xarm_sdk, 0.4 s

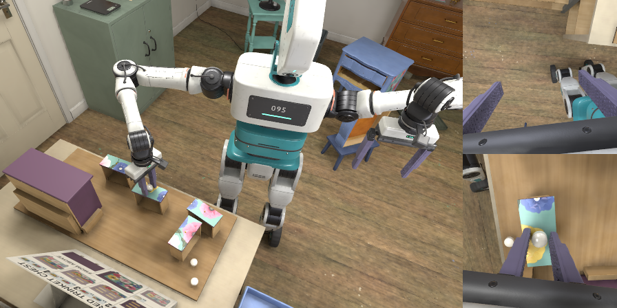R 341 -413 136, 0 0 -100, 90 -43 0, 32. L 341 299 467, 0 0 -100, 0 -100 0, 128. Base. Camera 944 -82 1106, -65 -4 -75, -16 98 8
right.set_servo_cartesian([341.1, -413.1, 135.8, -179.9, 0.0, 64.5])
right.set_gripper_position(213)
left.set_servo_cartesian([340.5, 299.5, 466.9, 180.0, 0.0, 0.0])
left.set_gripper_position(850)
base.move(0.0, 0.0, 0.0)

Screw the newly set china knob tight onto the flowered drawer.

right.set_servo_cartesian([340.7, -412.6, 137.8, -179.9, 0.0, 83.3])
left.set_servo_cartesian([340.2, 299.5, 467.0, 180.0, 0.0, 0.0])
base.move(-0.1, 0.0, 0.0)
